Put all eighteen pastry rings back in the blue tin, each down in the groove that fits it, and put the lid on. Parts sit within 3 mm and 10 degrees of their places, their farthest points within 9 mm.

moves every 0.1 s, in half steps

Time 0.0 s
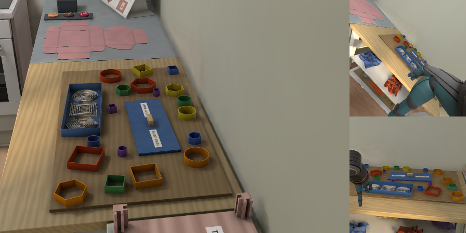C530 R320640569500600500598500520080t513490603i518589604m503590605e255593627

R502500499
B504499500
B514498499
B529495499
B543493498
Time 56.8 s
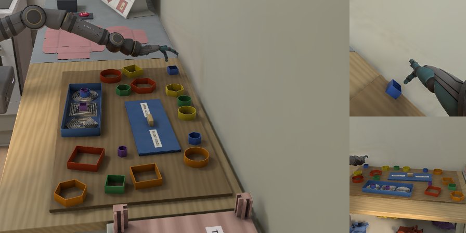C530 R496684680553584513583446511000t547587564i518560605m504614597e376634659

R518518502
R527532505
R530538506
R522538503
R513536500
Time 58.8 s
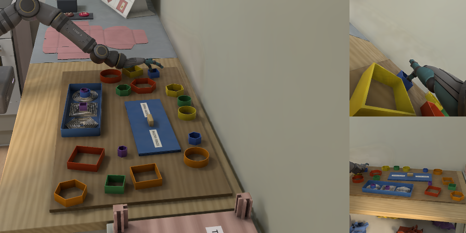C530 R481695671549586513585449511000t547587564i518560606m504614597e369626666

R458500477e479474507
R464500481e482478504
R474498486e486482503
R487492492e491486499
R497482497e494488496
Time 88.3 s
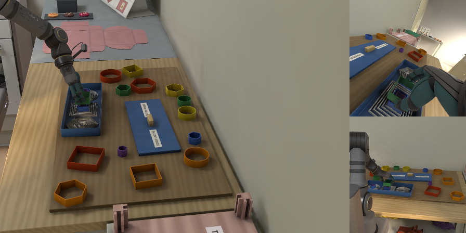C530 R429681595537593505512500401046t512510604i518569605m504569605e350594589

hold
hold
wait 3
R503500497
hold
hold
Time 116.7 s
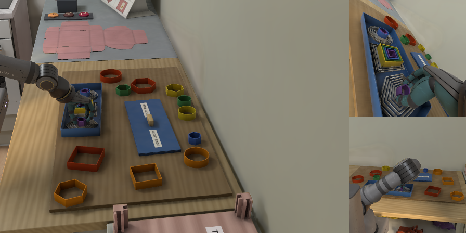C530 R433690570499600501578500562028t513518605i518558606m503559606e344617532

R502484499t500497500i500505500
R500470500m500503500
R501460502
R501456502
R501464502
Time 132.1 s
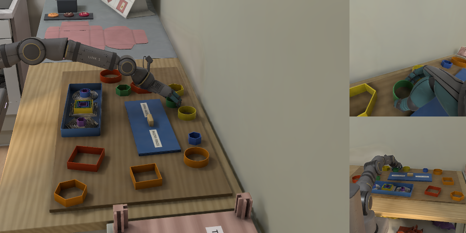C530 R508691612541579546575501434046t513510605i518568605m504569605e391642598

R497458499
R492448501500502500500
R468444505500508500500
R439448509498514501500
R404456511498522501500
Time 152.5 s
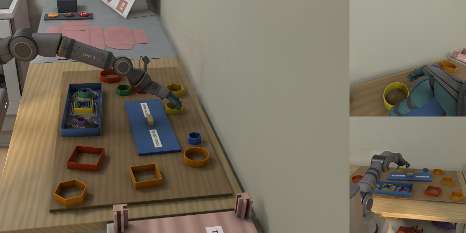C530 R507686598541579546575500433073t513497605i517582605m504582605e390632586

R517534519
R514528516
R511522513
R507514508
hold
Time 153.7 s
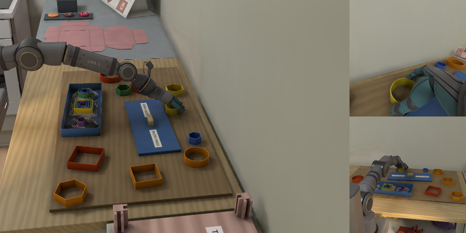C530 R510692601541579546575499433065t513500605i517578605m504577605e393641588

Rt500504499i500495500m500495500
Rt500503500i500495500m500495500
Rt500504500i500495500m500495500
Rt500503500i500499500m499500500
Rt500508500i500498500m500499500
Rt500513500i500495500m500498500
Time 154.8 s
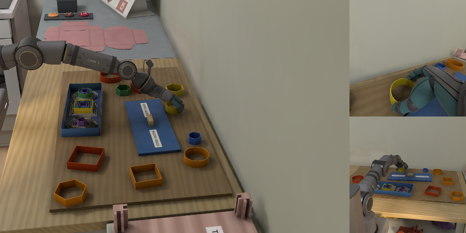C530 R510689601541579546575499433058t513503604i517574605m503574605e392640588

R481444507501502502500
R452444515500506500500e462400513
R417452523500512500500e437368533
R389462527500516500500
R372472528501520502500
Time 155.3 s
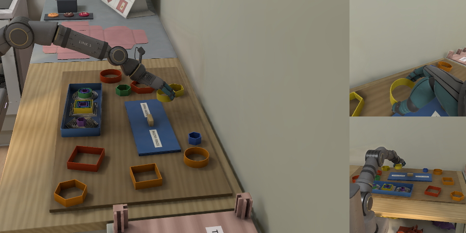C530 R499679604544579543571499430058t513503604i517574605m503574605e384621592

R364480529501520502500
R362484530500522500500
R363488532498520501500
R365492531498522501500
R365496531499522503500
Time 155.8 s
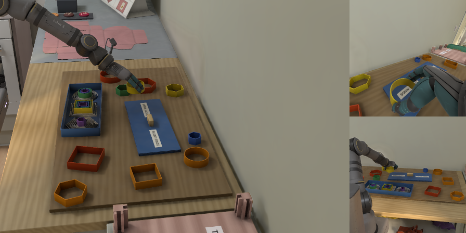C530 R472676610549579537560499420058t513503604i517574605m503574605e361605610

R365500533500522500500
R365502533500520500500
R366506535500520500500
R365508533498520501500e392486513
R373514532498520501500
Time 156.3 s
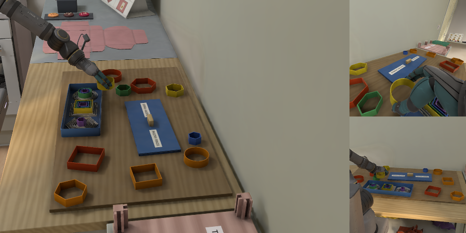C530 R444677617554579530548500412058t513503604i517574605m503574605e338601618

R387518529498518501500
R413522523498514501500
R441522514
R469520507
R486512503500502500500
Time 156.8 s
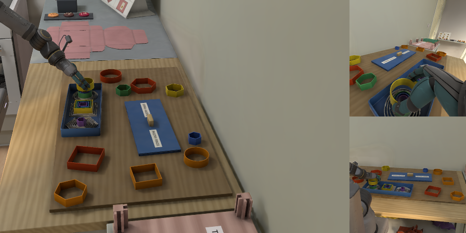C530 R426681621556579524540499408058t513503604i517574605m503574605e325601620

hold
hold
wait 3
R504500499
hold
hold
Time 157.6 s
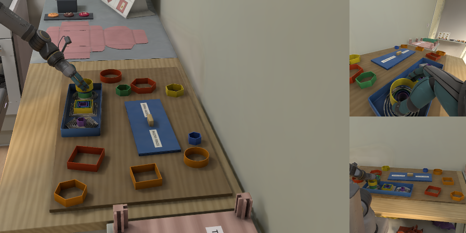C530 R426682621557579524539499408058t513503604i517574605m503574605e325602620

R502500499
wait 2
R502500499
R502502499499500503500
R502506499497500503500
R502506499497500503500
R502508499497500503500
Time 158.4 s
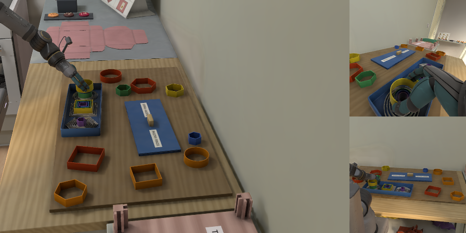C530 R426683622556580523539499408058t513503604i517574605m503574605e326602621

R502508499497500503500
R503508497
R503510497
R501512497
R502514499
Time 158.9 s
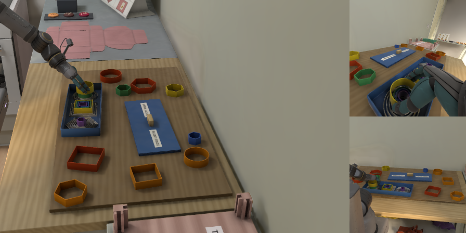C530 R426685622555581522539498408058t513503604i517574605m503574605e327603622

R501514497
R501514497
R499514498
R500514500e498514518
R502514499t501513500i499492500m501495499e497516520
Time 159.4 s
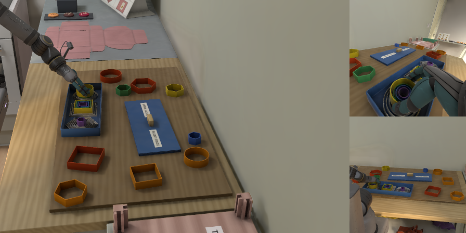C530 R426688622554581522540498408058t513503604i517574605m503574605e327605624

R502514499e495518521
R501512497e497516516
R501512497
R501508497
R502506499
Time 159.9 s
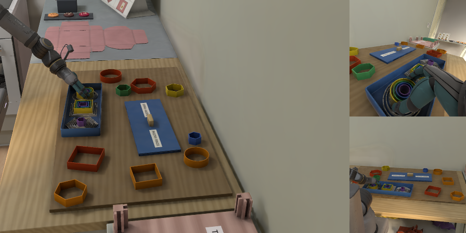C530 R426690622555581521539498408058t513503604i517574605m504574605e326608628

hold
hold
Rt501510500i500494500m500496499
R501498497t500503500i500498500m500499500
Rt500499500i500501500m500501500
R501496497t500499500i500501500m500501500
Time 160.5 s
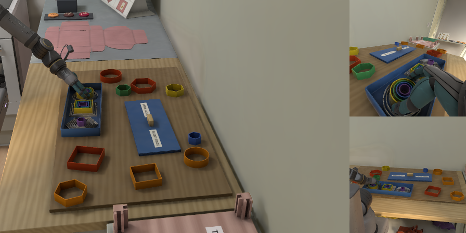C530 R426691622554581522539498408061t513501604i517575605m504575605e326608628

Rt500498500i500502500m500502500
R502494499t500498500i500503500m500503500
R502492499t500495500i500506500m500506500
R502484499
R499472498t499498500
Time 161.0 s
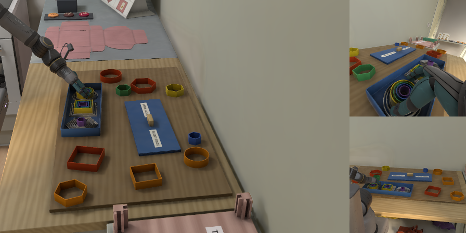C530 R426689622554581522539498408072t513496604i517581605m504581605e326607627

R499462498
R501460497
R501468497
R501480497i501500500
R502490499
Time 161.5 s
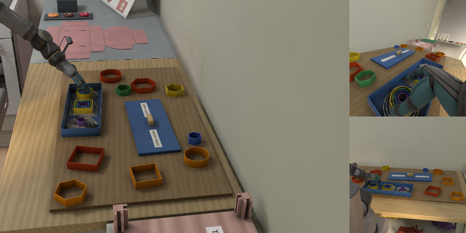C530 R426683621554581522540498408072t513497604i518581605m504581605e325603622

hold
hold
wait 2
R507500489t500496500i500505500m500505500
R515498478t500492499i500508499m500508500
R531496457499500503500
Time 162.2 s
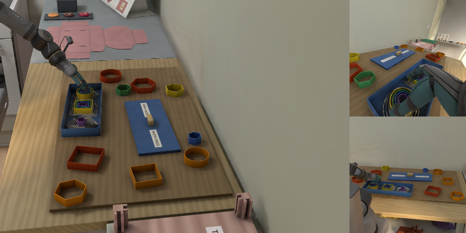C530 R427682620555581522540498408080t512493604i518586605m504585605e325603622

R547494441
R563492420498502507500
R573488406497502510500
R580486395496504512500
R583486392496504512500
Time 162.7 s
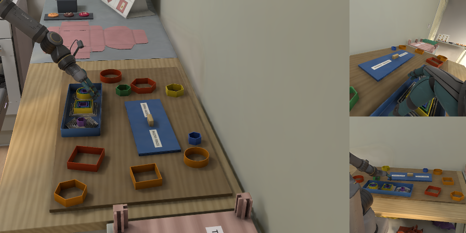C530 R439681605550584520539498408080t512489603i518589604m504589605e337601618

R585486391495504515500
R586484391495506517500
R586484391494506519500
R586486389494506519500
R584488390495506521500
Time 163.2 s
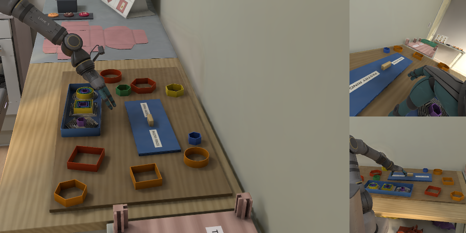C530 R456678583540590514535499406080t512489603i518589604m504589605e356601608

R586490389495506521500
R584494390494506524500
R583498392493506522500
R575504401493506522500
R565510415493506517500
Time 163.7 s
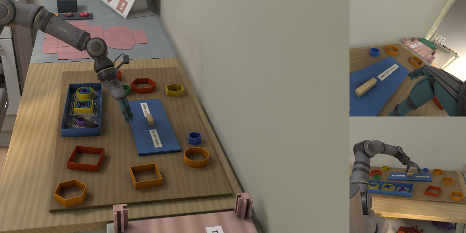C530 R471677563527596509532500405080t512489603i518589604m504589605e376612596

R546516439496504512500
R529520462498502507500
R513516483
hold
hold
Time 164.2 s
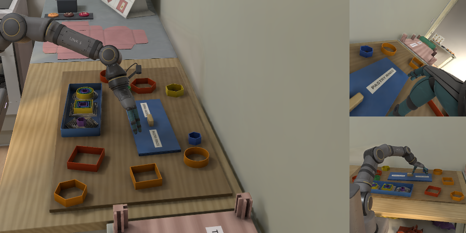C530 R479681553519598507530501404080t512489603i518589604m504589605e384621591

hold
hold
B500493500
B500480500
B500464500
B500451499
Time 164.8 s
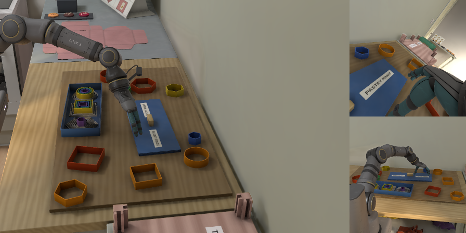C530 R480681546520598506530500404080t512489603i518589604m504589605e385621584

B500442499
B500436499
B501434499
B501436499
B500443499
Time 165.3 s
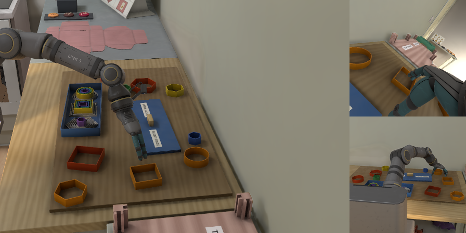C530 R486681515520598506529500404080t512489603i518589604m504589605e391621553

B500453499
B500466499
B500481500
hold
hold
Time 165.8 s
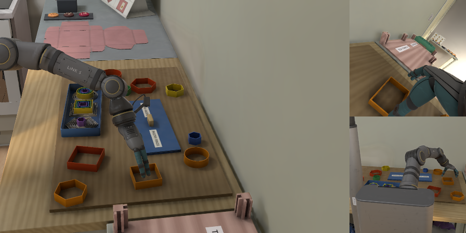C530 R489681500520598507529501404080t512489603i518589604m504589605e394621538

hold
hold
hold
R502508499
R505516502
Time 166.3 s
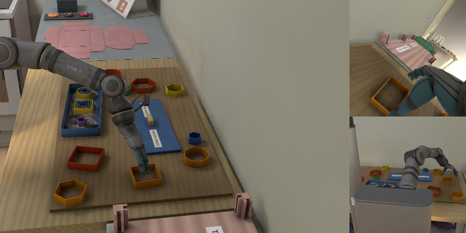C530 R488681500520598506529500404080t512489603i518589604m504589605e394621539

R510530503
R511538502
R511540502
R509536501
R507530502
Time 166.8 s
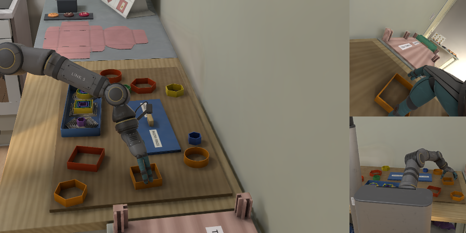C530 R490688501520598506529500404080t512489603i518589604m504589605e396625539

R504524501
R504516501
hold
hold
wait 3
R497500499
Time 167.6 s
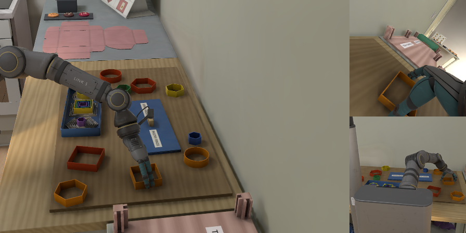C530 R491691501520598506529500404080t512489603i518589604m504589605e397627539

hold
hold
R500498500
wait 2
Rt500505501i500495501m500494500
hold
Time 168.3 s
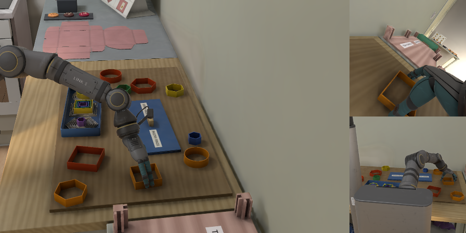C530 R491691501520598506529500404080t513491604i518587605m504587605e397627539

Rt500504501i500497501m500494500
Rt500506500i500495500m500494500
Rt500506500i500494500m500494500
Rt500506500i500495500m500494500
Rt500503501i500501500m500499500
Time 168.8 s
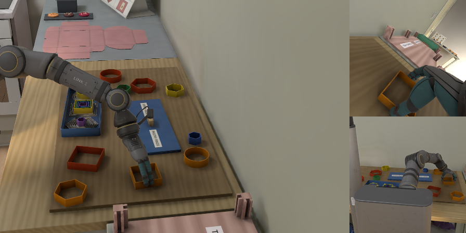C530 R491691501520598506529500404072t513496604i518581605m504581605e397627539

Rt500507502i500498501m500498501
Rt500512502i499494502m500497501
Rt500513501i499492501m500495500
R499492498m500494500
R499482498i500493501
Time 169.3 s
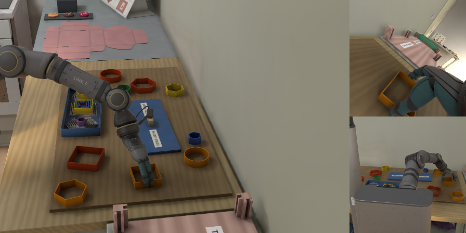C530 R491691501520598506529500404071t513497604i517581606m504581605e397627539

R498466501
R498452505
R486446520
R469448545500502500500
R450456575500504500500
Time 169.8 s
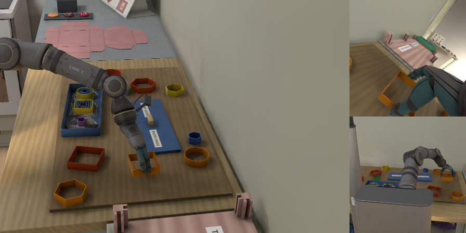C530 R488682505520598506529500404071t513498604i518581606m504581605e394622540

R437466597500506500500
R429474610500506500500
R424482614499506503500
R423486617501506502500
R423488617501506502500
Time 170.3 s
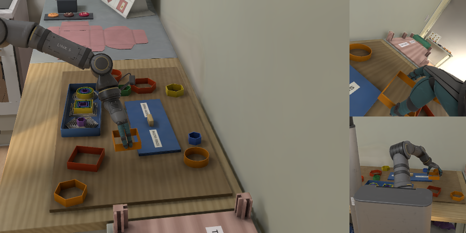C530 R474677528520598505525500403071t513498604i518581606m504581605e381610553

R423490617500506500500
R423494619500506500500
R423496619501508502500
R423498619
R423500617501506502500
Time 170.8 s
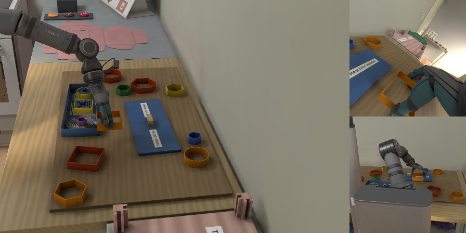C530 R458676552521598505520501402071t513498604i518581606m504581605e368605560

R423502617500506500500
R423504617500506500500
R423504617501506502500
R424508616501506502500
R424512616501506502500
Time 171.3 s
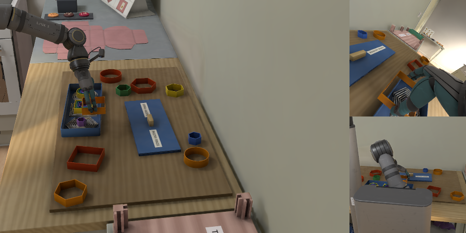C530 R442677577521598504516500401071t513498604i518581606m504581605e360604566

R429516610500506500500
R436520599500506500500
R449520578
R466522553501502502500t499512501
R480520528
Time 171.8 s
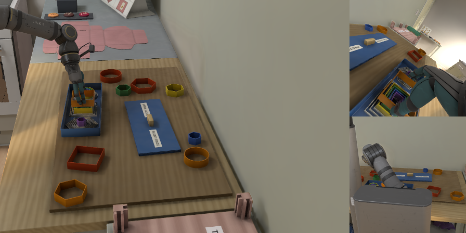C530 R430681594521598503513500401071t513498604i518581606m504581605e356608573

R491512512
hold
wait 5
R503500497
hold
hold
